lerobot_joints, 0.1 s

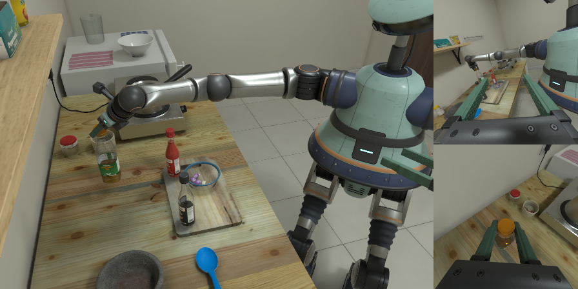R joints 91 54 -71 38 -150 89 70, 490 -728 225, -4 -73 -68, -100 4 1, 36. L joints 57 28 -23 90 -46 89 -59, 393 67 353, -39 -92 -7, -90 39 -21, 80. Torso joints 235. Camera 1074 18 808, -70 -40 -59, -49 87 -1
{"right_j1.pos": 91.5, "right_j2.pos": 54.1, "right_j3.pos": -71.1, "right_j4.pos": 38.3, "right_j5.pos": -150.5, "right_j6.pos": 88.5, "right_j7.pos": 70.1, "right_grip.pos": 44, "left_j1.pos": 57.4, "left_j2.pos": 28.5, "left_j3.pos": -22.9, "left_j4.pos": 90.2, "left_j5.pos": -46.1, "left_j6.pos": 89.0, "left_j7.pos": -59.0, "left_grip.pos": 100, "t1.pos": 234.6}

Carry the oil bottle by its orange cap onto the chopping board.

{"right_j1.pos": 95.5, "right_j2.pos": 53.7, "right_j3.pos": -74.9, "right_j4.pos": 37.4, "right_j5.pos": -148.9, "right_j6.pos": 88.7, "right_j7.pos": 68.8, "right_grip.pos": 32, "left_j1.pos": 57.9, "left_j2.pos": 28.1, "left_j3.pos": -22.6, "left_j4.pos": 89.9, "left_j5.pos": -46.3, "left_j6.pos": 89.3, "left_j7.pos": -58.5, "left_grip.pos": 100, "t1.pos": 230.5}
